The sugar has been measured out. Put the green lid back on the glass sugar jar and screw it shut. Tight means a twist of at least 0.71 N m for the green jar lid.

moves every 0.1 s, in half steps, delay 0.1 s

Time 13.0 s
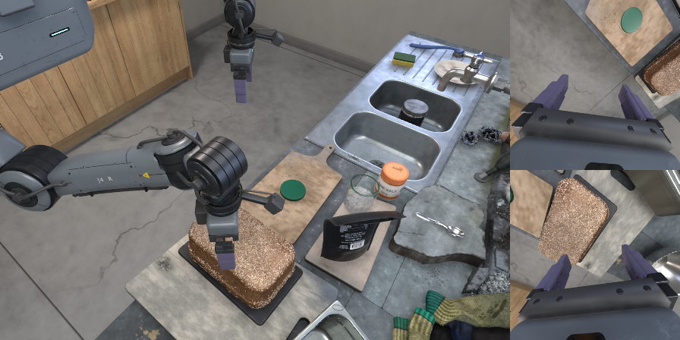C549 R485644330501600501506501400094e401613344 L491634441502600497488498401094e480533509

hold
R500494500 L500494500
R500480500e500482500 L500480500e500482500
R500464500e500464500 L500466500e500464500
R502460499e500458500 L502460499e501456498
R500468500e500464500 L500466500e501464498
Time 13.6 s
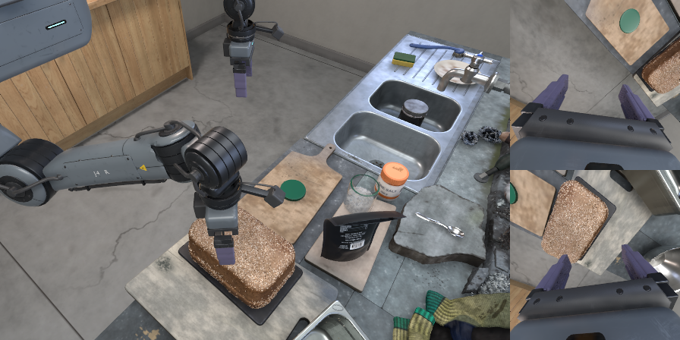C549 R485639330501600501506501400094e401609344 L491629441502600497488498401094e480529509

R500480500e498478501 L500480500e502478499
R500494500 L500494500
hold
hold
hold
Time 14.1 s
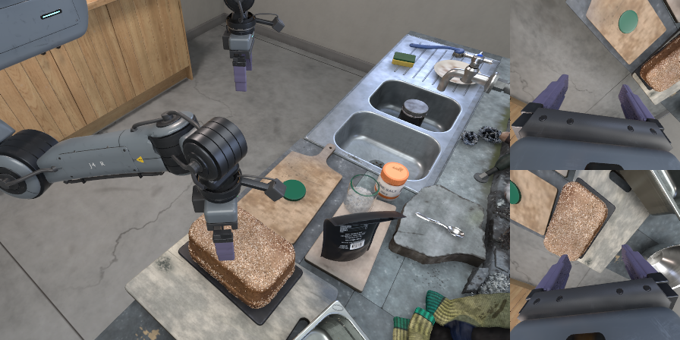C549 R485635330501600501506501400094e401604344 L491625441502600497488498401094e480524509

hold
B501499503
B505498509
B510497519
B514495529
B518493538
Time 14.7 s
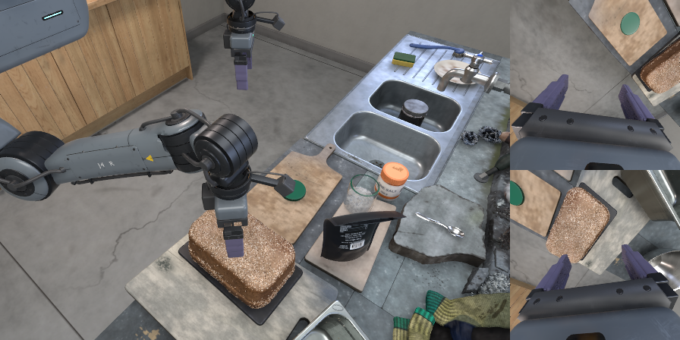C549 R490635332501600501510501400094e404604343 L491625444502600497492498400094e478524510

B523492545
B527491553
B530490560
B533489566
B535488571
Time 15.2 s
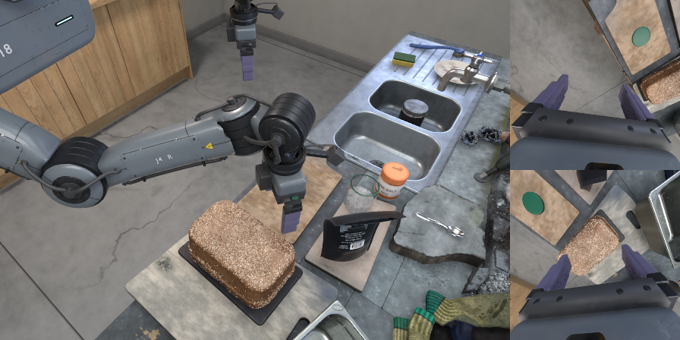C549 R513635345500600501529501404094e425604339 L492625455503600498512498401094e467524517

B537488575
B539488577
B540488579
B540487579
B540487579
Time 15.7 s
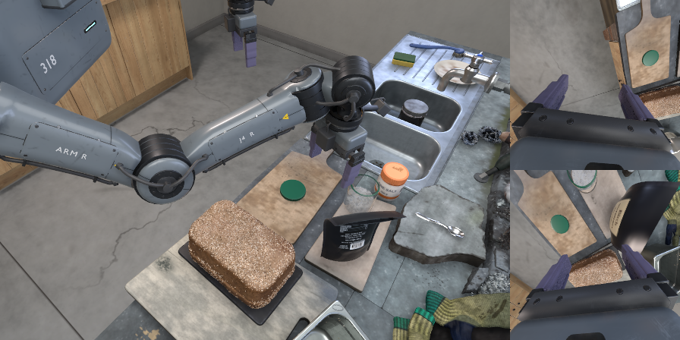C549 R539635369500600501553500415094e459604341 L490624470503600498538497407094e448524524

B539488577
B537488574
B535489570
B532489565
B529490559
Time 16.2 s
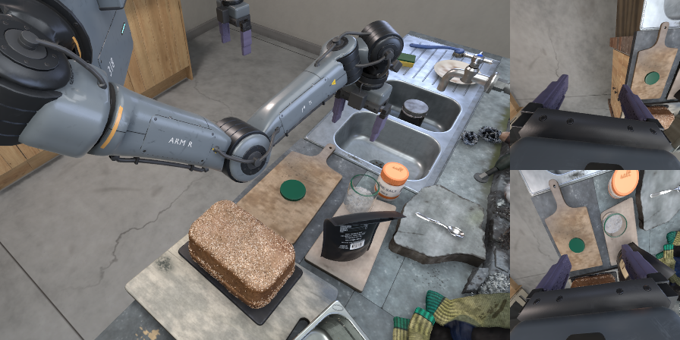C549 R561635406500600501577500436094e490604353 L483625486504600500565497424094e427524525

B526491552
B522493545
B518494536
B514495527
B509496518
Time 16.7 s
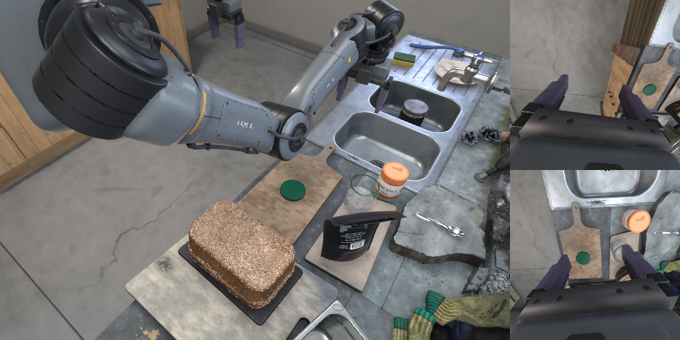C549 R567635428500600501587501450094e509604365 L477624494504600500576498435094e414524522

B504498508
hold
hold
hold
hold
R484520494500496500500 L508516498496506487500
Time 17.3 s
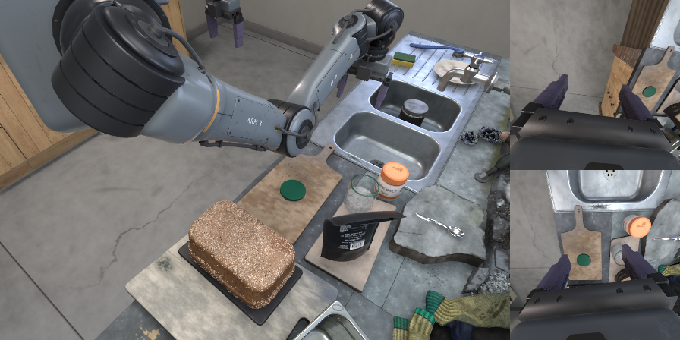C549 R568635432500600501588501453094e511604368 L475624495503600500578498438094e412524521

R466540485500494500500 L518532491493512475500
R454562476500492500500 L530538475494514471500
R453566474501490498500 L547534468497514468500e461616501
R457562473501492498500e474532474 L550532463500514471500e473644493
R462554476500494500500e465538466 L552528456504514476500e494638487
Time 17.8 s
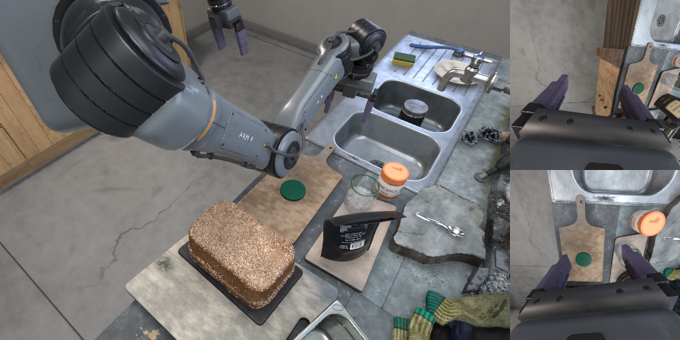C549 R560645428500600501590500457094e505613360 L481631492521598495571481432094e400546522

R468552474499494498500 L560524454504514476500e510616483
R458562468500494500500 L563530444505514476500e519612478
R454566463500494500500 L574532433509516473500e528616467
R449568461498496501500 L578530425509518473500e530614458
R445566460498496501500 L574530425509516474500
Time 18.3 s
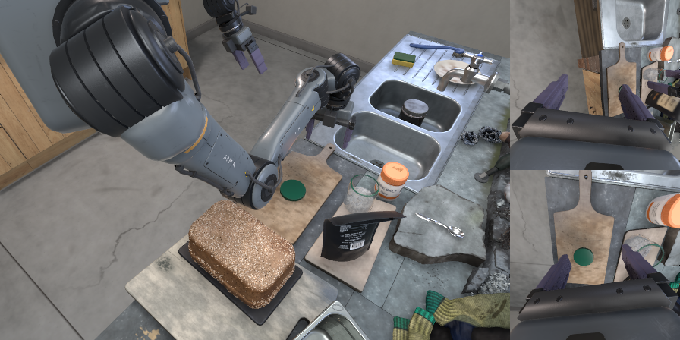C549 R547663419501600502593499464094e494624350 L500640476546589494552468421094e403581517

R441564463500492500500 L573532427511516474500
R441562463498490501500 L567530431512514476500
R446562470498488501500 L549524446510510483500
R456558477499486502500 L532514466505508488500
R469550486501490502500 L515506487502504493500
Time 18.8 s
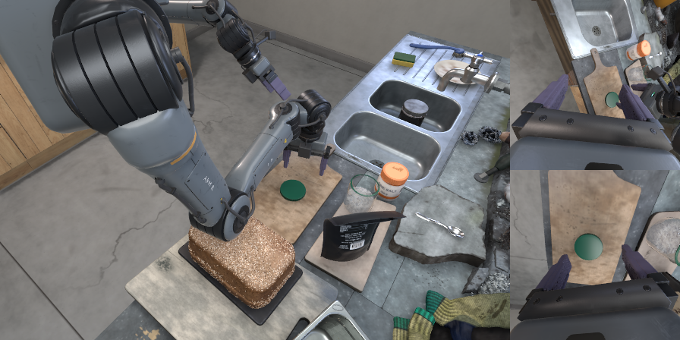C549 R532681409501600500596499471094e480631338 L518648457562578494533467412094e409605502

R483538492500494500500
R493520498
L500500500
R500500500
hold
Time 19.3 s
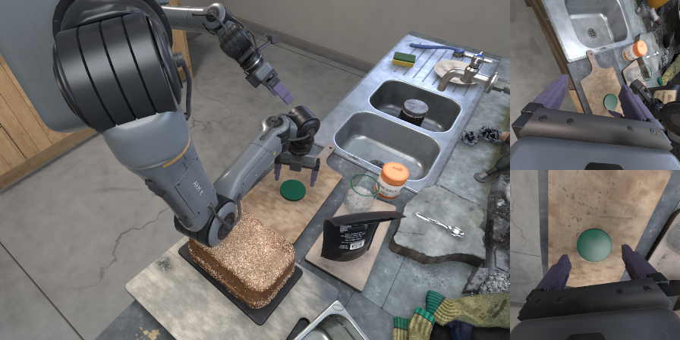C549 R527689407500600500597500477094e475632336 L520649455565576493530467411094e409606501

R500504500
R500520500
R498538501
R496546501
R500544500
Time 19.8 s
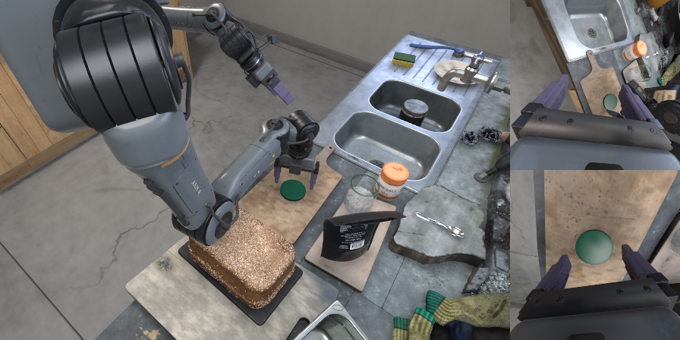C549 R527693407500600500597500476094e473632338 L520649455565576493530467411094e409606501

R500534500
R499524498
R498512501
hold
R500500500
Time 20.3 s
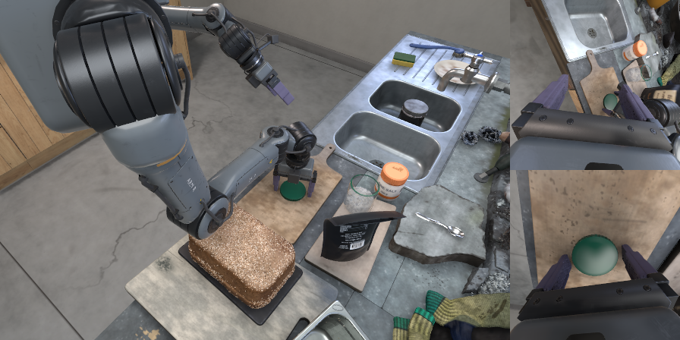C549 R527702407500600500597500476094e470631341 L520649455565576493530467411094e409606501

R501500498500500500460
R500500500500500500460
R500500500500500500460
hold
hold
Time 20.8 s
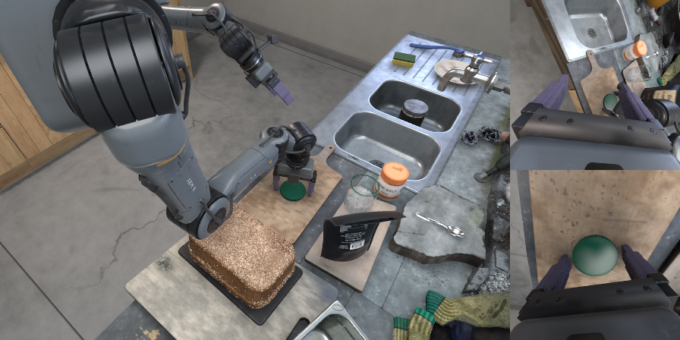C549 R527702407500600500597500476094e470631341 L520649455565576493530467411094e409606501

R500500500500500500460
R500500500500500500490
R500500500500500500490
R500500500500500500490
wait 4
R502480499
R506456498500498500500
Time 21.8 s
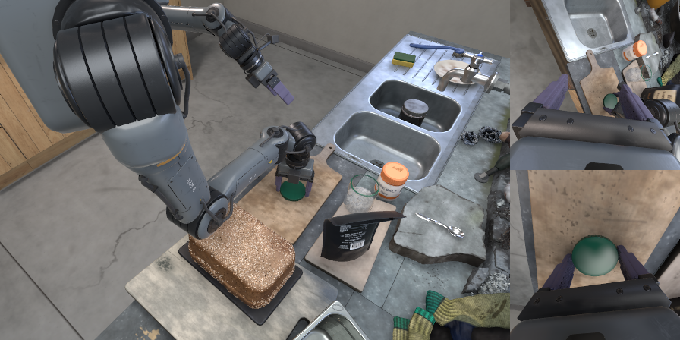C549 R527702407500600500597500476079e470631341 L520649455565576493530467411094e409606501

R517436495500488500500
R527428492501478502500
R540424488501472502500
R548428486500468500500 L503500497
R556434484500466500500 L515508481503504495500
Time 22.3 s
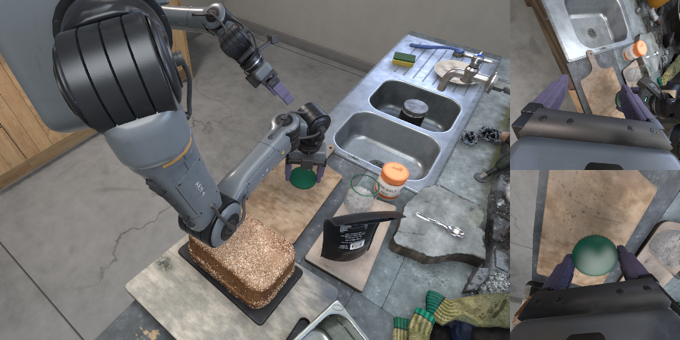C549 R534683405500600500600500494079e477631336 L520649455565576493530467411094e409606501

R562438482498466501500 L531516462507508488500
R567446479498468501500 L546526441510514483500
R572456477500468500500 L559530429512516478500
R579470477500466500500 L563534422514518475500
R583482476500466500500 L559538416516518475500
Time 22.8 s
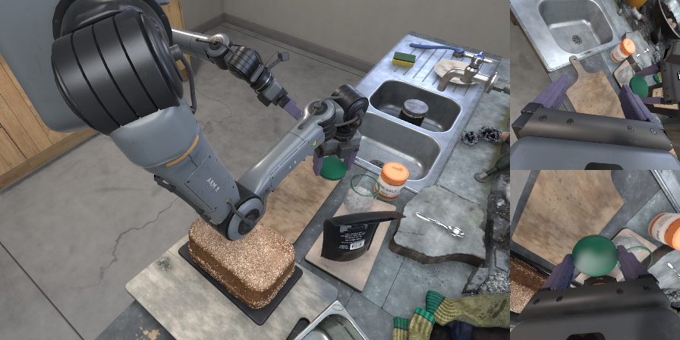C549 R553668399500600500596500526079e487629339 L532655441574567491515471406094e412615493

R583492476500468500500 L557538417517518472500
R576500476499472498500 L552540414517520472500
R561502480499482498500 L548542415515520473500e541532438
R542500488 L547542418515520473500
R521500494502498499500 L540544422515520471500
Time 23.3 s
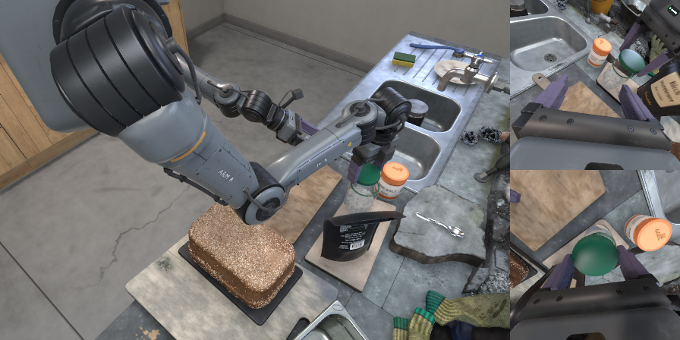C549 R572667393500600499587500549079e497624344 L546666418586549485492484402094e424625477

L538544429512520469500
L531548433510520470500
L529544442509518473500
L525540457505512482500
L522532475
